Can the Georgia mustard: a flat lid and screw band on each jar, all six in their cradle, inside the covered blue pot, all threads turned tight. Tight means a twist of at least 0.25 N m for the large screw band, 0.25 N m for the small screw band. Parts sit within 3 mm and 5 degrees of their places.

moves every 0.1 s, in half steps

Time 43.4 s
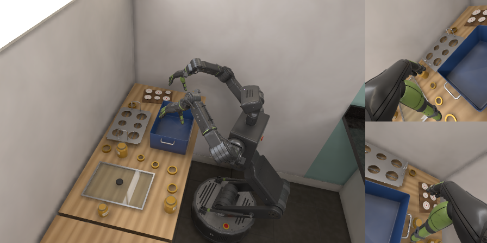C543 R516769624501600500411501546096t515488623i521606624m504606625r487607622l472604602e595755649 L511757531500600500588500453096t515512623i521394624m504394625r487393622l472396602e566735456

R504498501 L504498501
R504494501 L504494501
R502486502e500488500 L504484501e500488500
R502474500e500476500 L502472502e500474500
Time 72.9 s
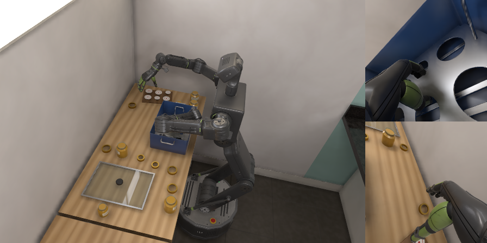C543 R466788640500600500416500446096t515488623i521606624m504606625r487607622l472604602e553761678 L515832582485599497598514486023t514473622i524433624m507437623r490457556l478459551e498766526

hold
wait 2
Rm500498500
Ri498500500m500481499r500489501l500498501
Ri496500500m500456485r500458494l502476507
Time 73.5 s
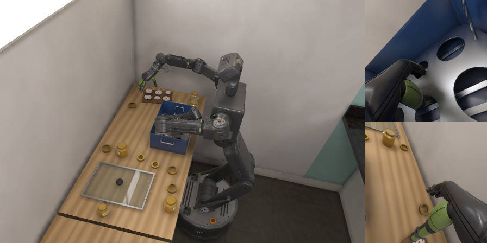C543 R467788639500600500416500446096t515488623i521606624m504601625r488604622l472604603e553761678 L515832582485599497598514486023t514472622i524433624m507437623r490457556l478459551e498766526

Ri495500500m502445462r502437467l506446496
Rm502459456r503449448l507439468
Ri498500500m502483469r502477457l505462455
Rl501490465
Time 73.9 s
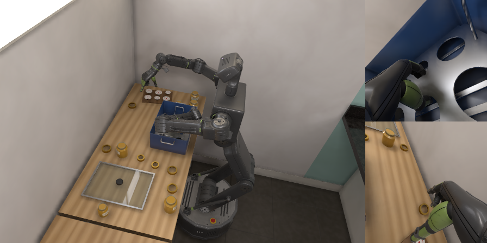C543 R467788640500600500416500446071t515488623i516604624m506544581r490539575l479538577e553761678 L515832582485599497598514486023t514472622i524433624m507437623r490457556l478459551e498766526

Rm500499494r500500495l500501484
Rt500501500i500499500m500500496r500501495 Lt504480495i498515496m499505498
R501506504500504500500t500512501i500489501m500500497l501500497 L502498498t502490498i499507498m500503499
R499518516500510500500t500514501i500488501 L502496498t499500500i500500501m501500500
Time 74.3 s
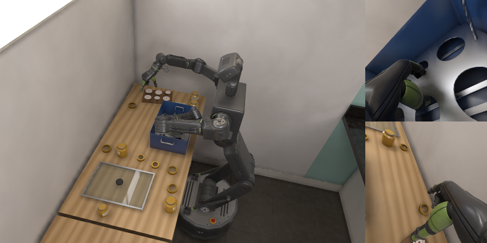C543 R466788640500600500415500447066t515491624i516601625m506544575r490540567l479539561e553761678 L515832582485599497598514486024t515473623i524432624m506436623r490457556l478459551e498766526

R498530529500522500500t500513499i500485495 L502492498t500502500i500498500m500498500
R495536536500538500500t500511493i500486488 L502490498t500504500i500497500m500496500
R496540538502550502500t500512485i500492490 L502488498t500511501i500489500m500485501r500501502l500501502
R496540540502558502500t500508488i500496493 L502486498t500519501i500481501m500477501r500501503l500501503
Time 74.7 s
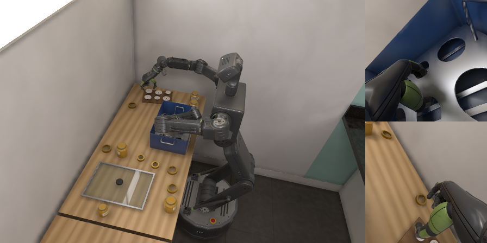C543 R465796648500600500405500469038t516510617i516582615m506544575r490540566l479539560e558764680 L515831582486599497598514486036t514479623i524427624m507430624r490458556l478459551e498765526

R497542542500560500500i500498495 L502488498t501519501m499477500r500502507l501503504
R495544542500560500500t500501500i500497498m500500499 L500492498t501508500i500494500m499491500r500501506l501501505
R493544542502560502500t500505500i500495498m500500497r500500497l500500498 L500494498m500500501
R494544540502562502500t500500498i500500499m500499500r500500499l500500499 Lt500497500m500504501r500500502l500500503
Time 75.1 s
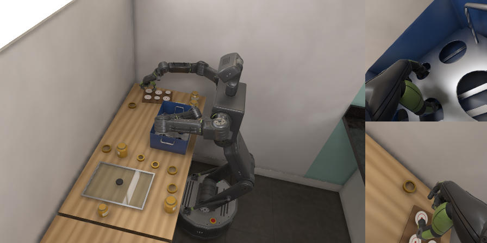C543 R464806657500600500401500513032t515514611i516579611m506544573r490540566l479539559e559767680 L515829582486599497598514486068t515494624i524413625m506411625r490459563l479461557e497764526

R494542540500562500500m500500501l500500501 L501494496r500500502
R494542540500560500500r500500501l500500501 L501492496r500500502l500500502
R495540536502554500500r500500501 L502492498r500500502
R498540531502546500500
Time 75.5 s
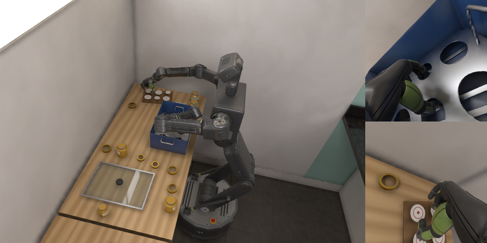C543 R462816666500600500416500554033t515514609i516580610m506544574r490540566l479539560e556772677 L514828582485599497598514486065t515493624i524413625m506413626r490460565l478461559e497764526

R499534523500532502500
R499530513500518502500
R501520506502508500500
hold
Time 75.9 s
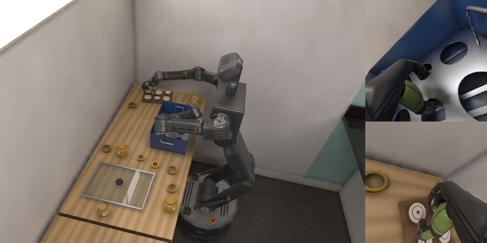C543 R462823670500600500426500567033t515513609i516580610m506544574r490540566l479539560e555775675 L514828582485599497598514486065t515493624i524413625m506413626r490460566l478461560e497764526

R502498498
hold
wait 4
L501498496
hold
